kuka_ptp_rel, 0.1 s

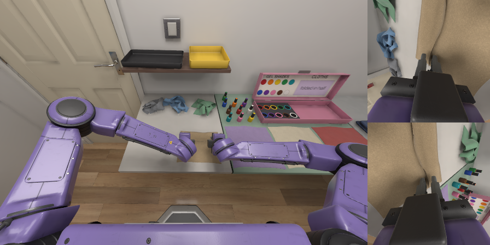R joints 83 55 75 134 -123 -92 30, 474 -158 30, 66 -3 -75, 75 -3 66, 16. L joints 103 15 61 116 -109 -86 48, 480 -8 29, 67 -4 -75, -74 4 -67, 16. Torso joints 658. Base. Head 0 50. Camera 127 0 589, 64 0 -77, 0 -100 0

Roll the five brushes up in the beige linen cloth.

R: PTP_REL {A1 0.62, A2 0.36, A3 0.15, A4 0.91, A5 1.70, A6 -0.72, A7 0.11}
L: PTP_REL {A1 0.61, A2 0.28, A3 0.53, A4 0.68, A5 1.79, A6 0.06, A7 -0.48}
